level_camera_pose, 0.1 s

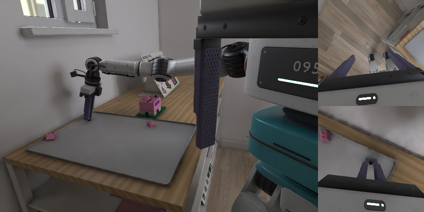R -358 360 884, -27 96 3, 10 0 99, 20. L 88 123 159, 0 100 0, -48 0 88, 128. Base. Camera 386, -1 34 94, 100 3 0
R410590471473596503510500599020 L522531290500600500452500588128 B500500500

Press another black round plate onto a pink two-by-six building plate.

R410590471473596503510500599000
